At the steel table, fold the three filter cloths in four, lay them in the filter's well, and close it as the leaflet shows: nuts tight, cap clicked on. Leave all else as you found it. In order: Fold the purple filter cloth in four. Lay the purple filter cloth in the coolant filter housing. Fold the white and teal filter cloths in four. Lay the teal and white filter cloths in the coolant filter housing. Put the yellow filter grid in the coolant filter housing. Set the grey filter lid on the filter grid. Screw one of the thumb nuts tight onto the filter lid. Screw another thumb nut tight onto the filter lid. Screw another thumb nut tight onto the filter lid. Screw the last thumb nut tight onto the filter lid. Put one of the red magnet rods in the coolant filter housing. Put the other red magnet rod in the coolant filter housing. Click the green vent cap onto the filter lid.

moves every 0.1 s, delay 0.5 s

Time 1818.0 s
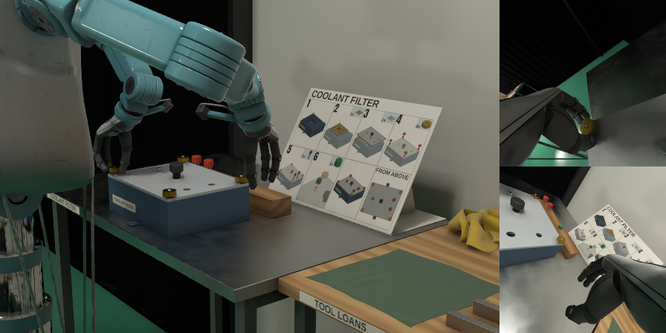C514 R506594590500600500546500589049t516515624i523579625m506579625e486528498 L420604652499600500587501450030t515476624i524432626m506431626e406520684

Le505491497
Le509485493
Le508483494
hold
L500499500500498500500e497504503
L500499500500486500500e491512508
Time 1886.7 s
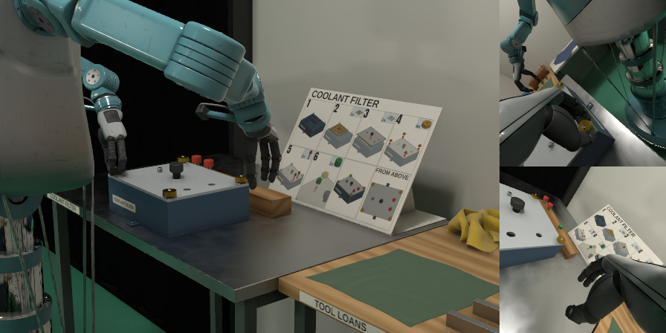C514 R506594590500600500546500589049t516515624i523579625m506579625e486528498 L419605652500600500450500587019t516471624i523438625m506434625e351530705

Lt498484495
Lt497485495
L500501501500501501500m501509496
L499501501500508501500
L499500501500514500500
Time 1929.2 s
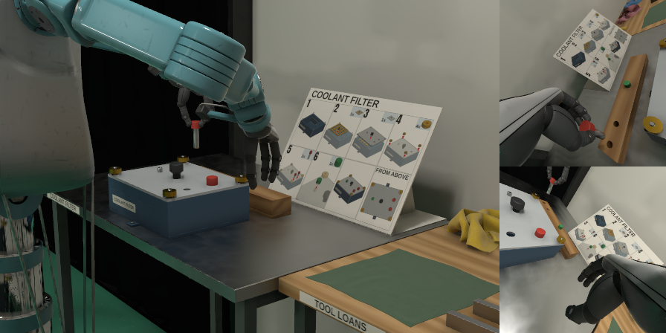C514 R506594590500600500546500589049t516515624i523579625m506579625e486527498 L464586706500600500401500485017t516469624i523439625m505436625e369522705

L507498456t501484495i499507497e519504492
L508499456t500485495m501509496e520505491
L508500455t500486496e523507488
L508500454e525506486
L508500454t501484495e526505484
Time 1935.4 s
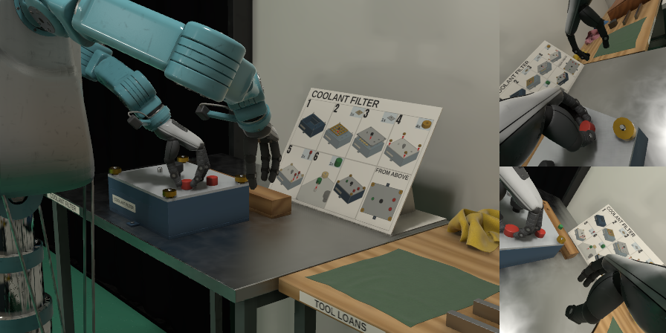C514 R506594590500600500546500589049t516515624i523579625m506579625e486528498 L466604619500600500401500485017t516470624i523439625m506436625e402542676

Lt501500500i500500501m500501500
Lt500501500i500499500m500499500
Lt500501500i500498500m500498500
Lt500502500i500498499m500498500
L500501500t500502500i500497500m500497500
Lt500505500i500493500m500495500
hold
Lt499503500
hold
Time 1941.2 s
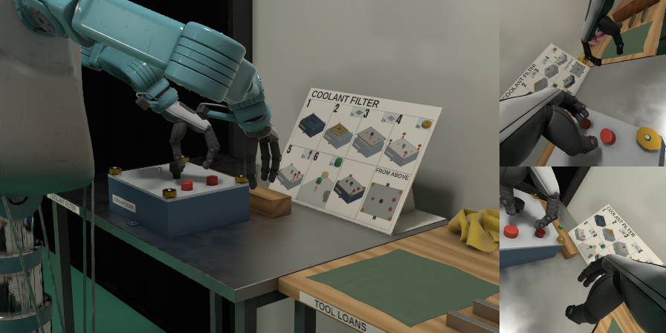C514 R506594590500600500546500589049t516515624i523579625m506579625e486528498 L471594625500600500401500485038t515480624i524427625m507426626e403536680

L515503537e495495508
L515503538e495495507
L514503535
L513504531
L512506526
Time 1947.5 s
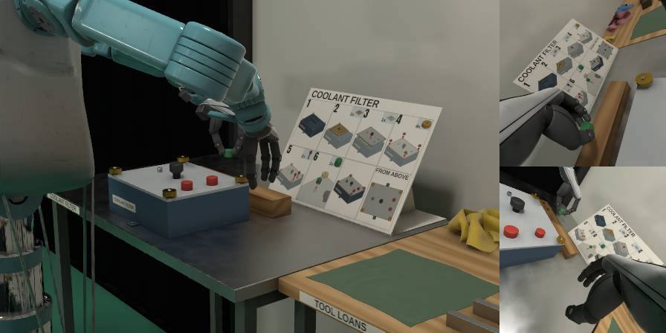C514 R506594590500600500546500589049t516515624i523579625m506579625e486528498 L485597670500600500401500485014t516467624i523439624m506437625e395529691

L467501490t500487496i500504499m499509496e480500509
L470500490t500485495i499505499m499510496e481501508
L473501491e483502506
L477501492i499505498
L482501493
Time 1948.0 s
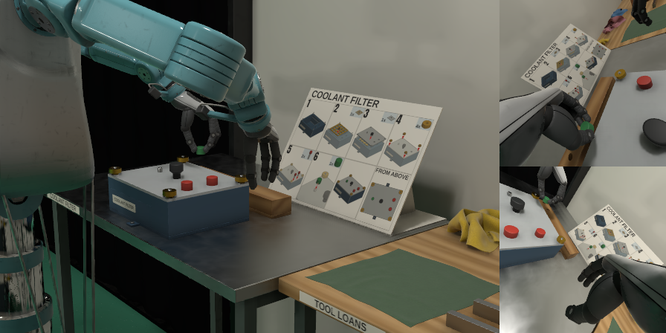C514 R506594590500600500546500589049t516515624i523579625m506579625e486528498 L468595666501600500401501485013t515467623i523440624m507437625e382530699

L487502495t500491497i500502499m500507497
L490503496
L491504497
L493505497
L495505498
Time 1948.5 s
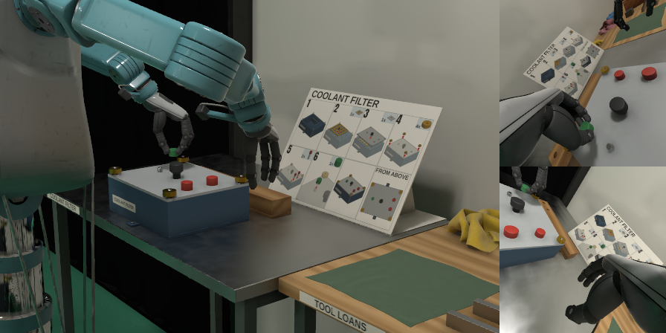C514 R506594590500600500546500589049t516515624i523579625m506579625e486528498 L454595661500600500401500485013t514467623i523440625m506437625e372531702

L497505499
L499504499
L499503500
hold
hold
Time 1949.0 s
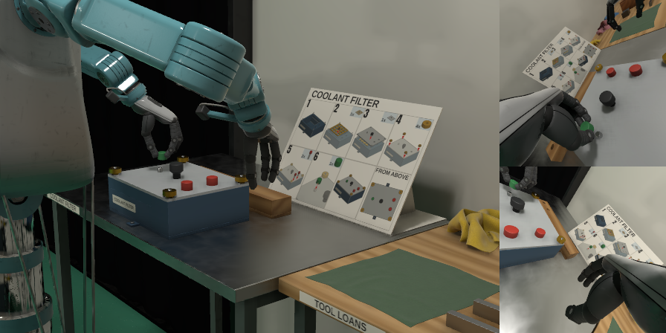C514 R506594590500600500546500589049t516515624i523579625m506579625e486528498 L447597658500600500401500485014t514468623i524440624m506437625e369532702

hold
L500503499
L500505498
L500505499
L500504500
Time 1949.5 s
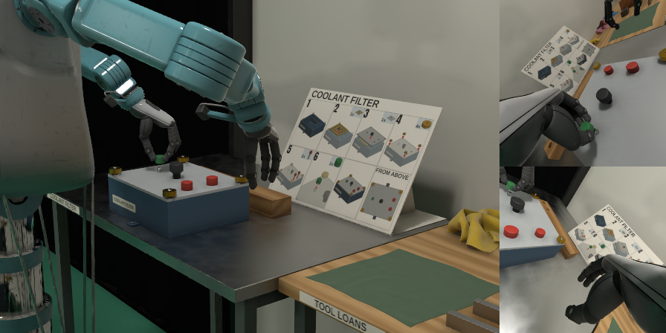C514 R506594590500600500546500589049t516515624i523579625m506579625e486528498 L446598658500600500401500485014t514468623i524440624m506437625e368534702

L500504500
L500504500
L500503500
L500502500
L500502500
L500503500
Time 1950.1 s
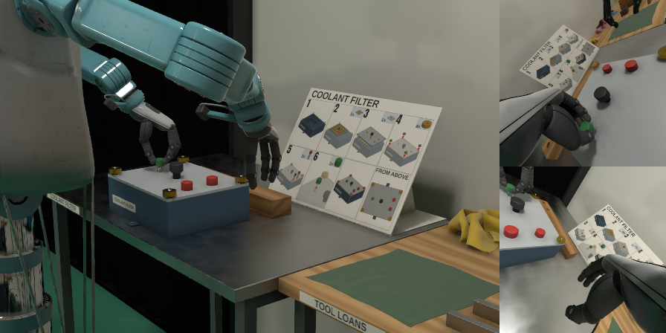C514 R506594590500600500546500589049t516515624i523579625m506579625e486528498 L446600658500600500401500485014t514468623i524440624m506437625e368535702

hold
hold
hold
L500501500
L500502500
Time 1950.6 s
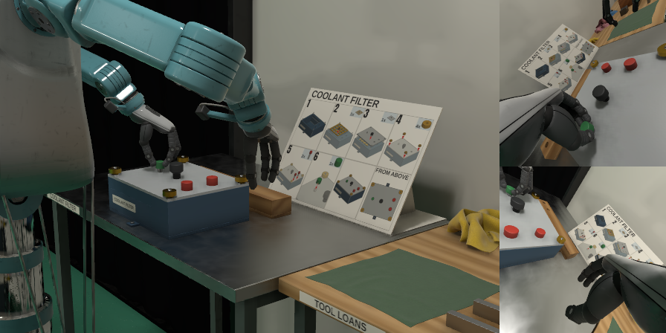C514 R506594590500600500546500589049t516515624i523579625m506579625e486528498 L446602658500600500401500485014t514468623i524440624m506437625e368536701

L500502500
L500502500
L500502500
L500502500
L500502501
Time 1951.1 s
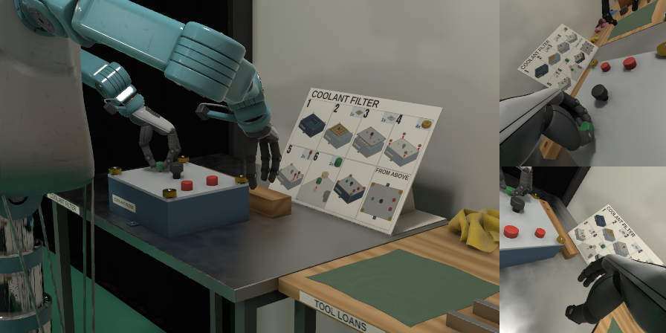C514 R506594590500600500546500589049t516515624i523579625m506579625e486528498 L446603658500600500401500485014t514468623i524440624m506437625e368536701

hold
hold
Lt500488497i499504499m500508497
hold
Lt501485495i499505498m500509496
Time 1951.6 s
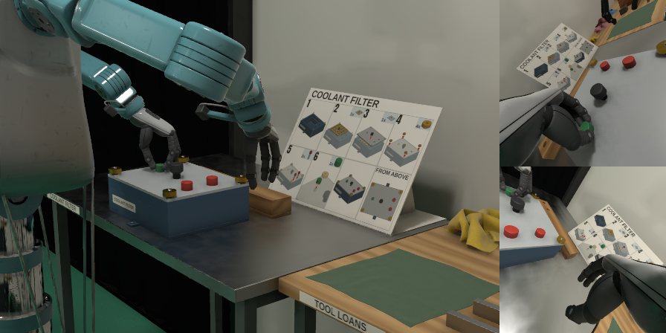C514 R506594590500600500546500589049t516515624i523579625m506579625e486528498 L446604658500600500401500485014t514468623i524440624m506437625e368537701

Lt501484495i499505498
Lt501483495i499506498m500510496
L500502501
hold
hold
hold
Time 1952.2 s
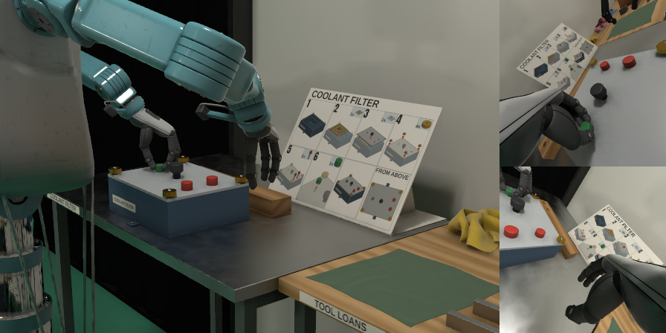C514 R506594590500600500546500589049t516515624i523579625m506579625e486528498 L446604658500600500401500485014t515468624i523440624m506437625e368537701

hold
hold
L500503500
L500504500
hold
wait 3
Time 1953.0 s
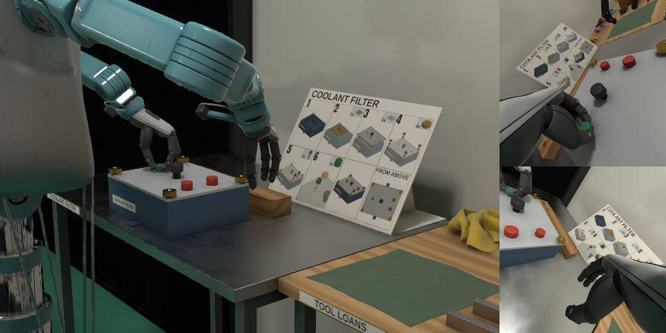C514 R506594589500600500546500589049t516515624i523579625m506579625e486528498 L446604658500600500401500485013t515467624i524441624m507437624e368537701

hold
L500504501
L500505501
L500505500500500500500
hold
hold
L500504501
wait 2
L500505501
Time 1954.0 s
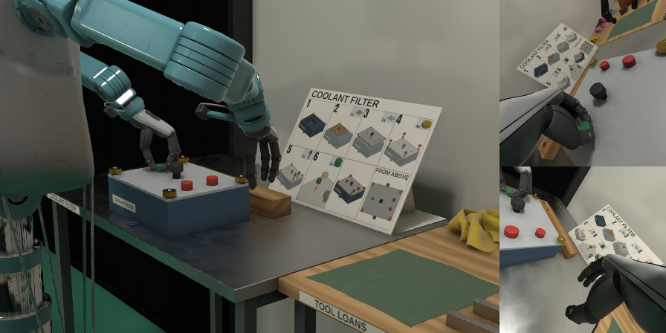C514 R506594589500600500546500589049t516515624i523579625m506579625e486528498 L446604658500600500401500485013t515468624i524441624m507438624e368537701

hold
L500506501
hold
hold
Lt501482494m500508498
hold
L500505501
hold
hold
L500506501
L500507501
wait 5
L500505501
L500504501
L500502501e502497501
L500501501
hold
hold
hold
hold
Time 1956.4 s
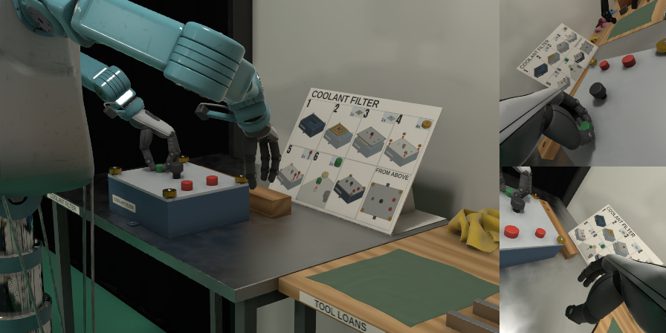C514 R506594589500600500546500589049t516515624i523579625m506579625e486528498 L446605658501600500401501486013t515468624i524441624m507438625e368537701

hold
L500501501
L500500501
hold
Lm499510496
hold
hold
hold
L501500501
L501499501
L500498501
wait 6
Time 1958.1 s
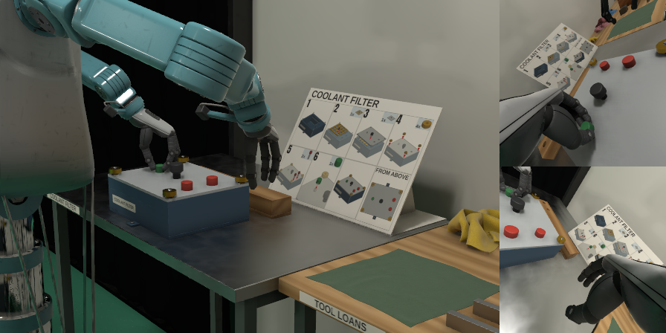C514 R506594590500600500546500589049t516515624i523579625m506579625e486528498 L446604658500600500401500486013t515467624i524441624m507437625e368536701

L501500501
L501501501t500487496i499504499m500508497
Lt500495499i500501500m500503499
Lt500501500i500499500m500499500
Lt500501500i500499500m500498500
Lt500501500i500498500m500498500
Lt500502500i500497500m500497500
L500500500t499506500i500494500m500494500
Lt499513500i500487501m500490500
Lt500511500i500489501m500491500
Lt500507500
Lt500502500
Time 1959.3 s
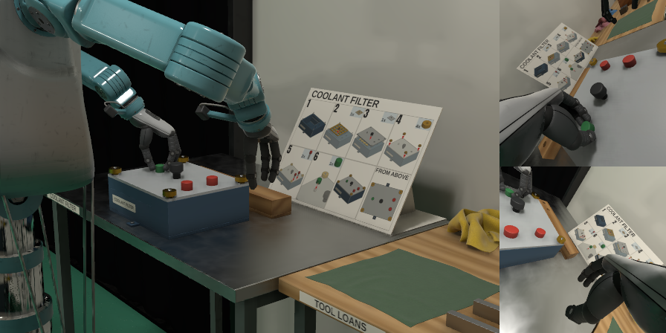C514 R506594590500600500546500589049t516515624i523579625m506579625e486528498 L446604658500600500401500485018t516470624i524438625m507435626e368536701

Li500499500
hold
hold
hold
L500496500
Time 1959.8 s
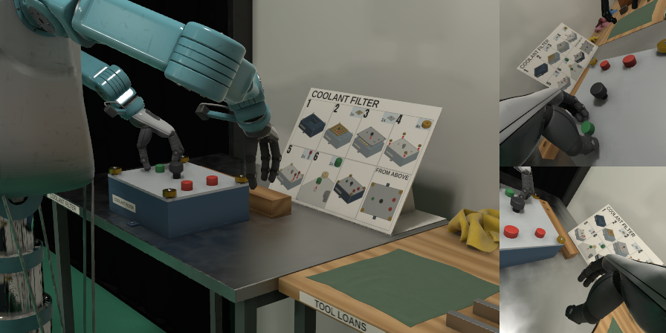C514 R506594590500600500546500589049t516515624i523579625m506579625e486528498 L446604658500600500401500485041t515482625i524426625m507425626e368536701

L500492500
L500489500
L500488500t500502500i500497500m500498500
L499485501t500503500i500496500m500497500
L499483502t500502500i500498500m500498500
L498482504t500505500i500495500m500495500
L497483506t500502500i500498500m500498500
L495486510t500507500i500493500m500493500
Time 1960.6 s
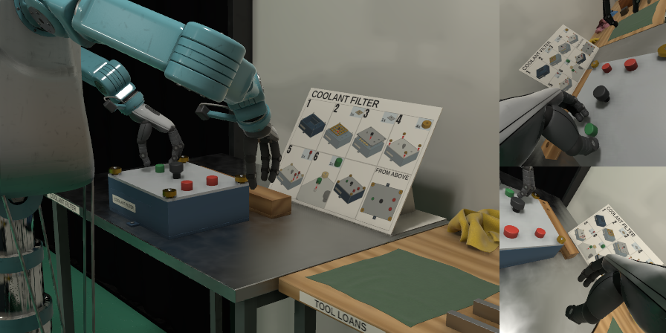C514 R506594590500600500546500589049t516515624i523579625m506579625e486528498 L446601658500600500401500485042t515482625i524425625m507424626e368535702

L493489514t500502500i500499500m500499500
L491490520t500507500i500494500m500494500e482484508
L489491525t500502500i500498500m500498500
L488493528t500507500i500493500m500493500
L488496527t500502500i500498500m499498500
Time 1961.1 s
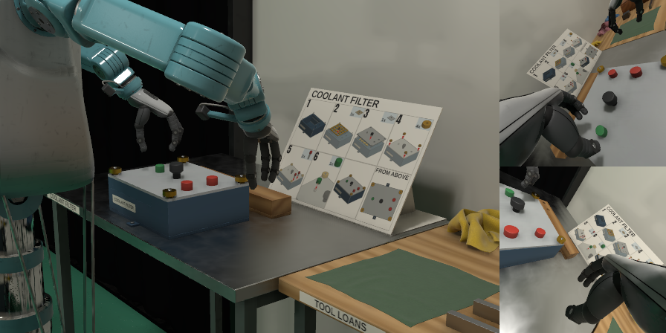C514 R506594590500600500546500589049t516515624i523579625m506579625e486528498 L445592659500600500401500485051t515486625i524420626m507420626e366530704

L489498525t500507500i500493500m499493500
L489499523t500503500i500497500m500497500
L489500522t500508500i500492500m500492500
L490500521t500504500i500497500m500497500
L490500521t500508500i500492500m500492500
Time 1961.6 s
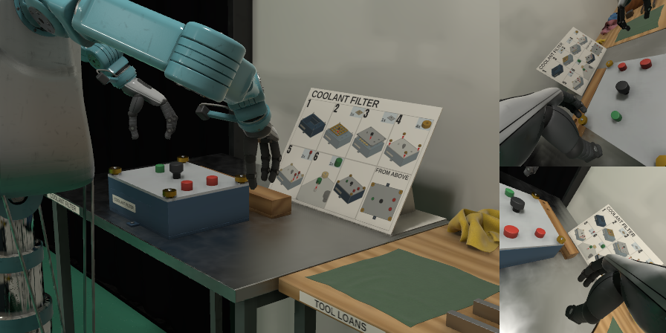C514 R506594590500600500546500589049t516515624i523579625m506579625e486528498 L440587670500600500401500486063t515492625i524414626m507414626e356523707

L490500521t501504500i500497500m500496500
L489500521t501508499i500493500m500491500
L489500519t501508498i500493498m500492499
L493500512
Lt500503499
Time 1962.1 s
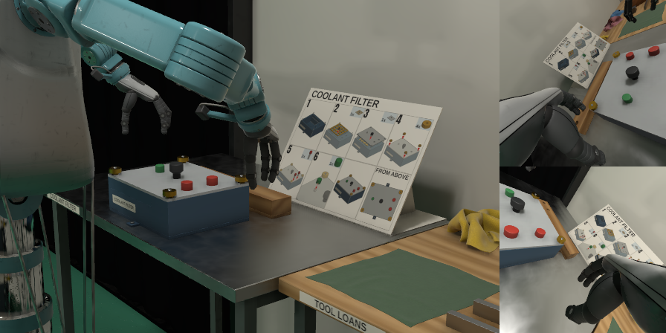C514 R506594590500600500546500589049t516515624i523579625m506579625e486528498 L434587684500600500401500486081t515501625i524405626m506405626e345520708

hold
hold
hold
hold
hold
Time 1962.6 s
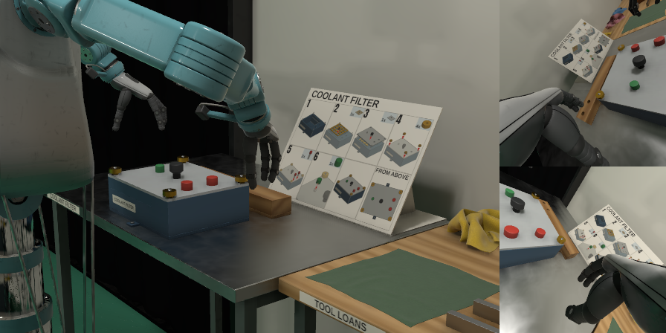C514 R506594590500600500546500589049t516515624i523579625m506579625e486528498 L429587692500600500401500485096t516511623i524396624m506395625e337517707

hold
hold
hold
hold
hold
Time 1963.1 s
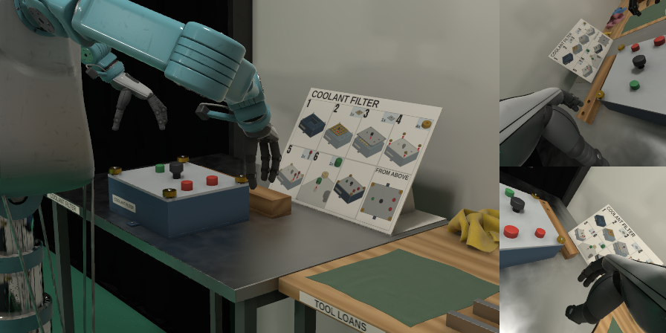C514 R506594590500600500546500589049t516515624i523579625m506579625e486528498 L429587692500600500401500485096t516512623i524394624m506394625e337517707

hold
hold
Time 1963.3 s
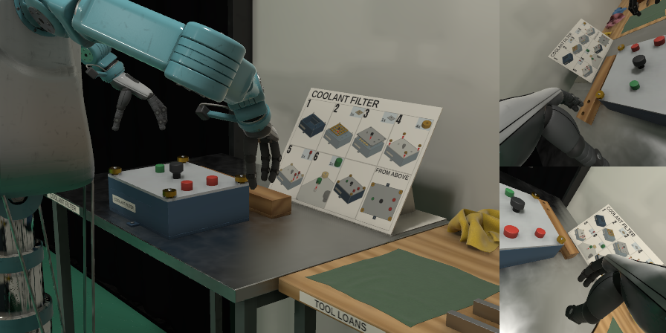C514 R506594590500600500546500589049t516515624i523579625m506579625e486528498 L429587692500600500401500485096t516512623i524394624m506394625e337517707

hold
hold
hold
hold
hold
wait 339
done
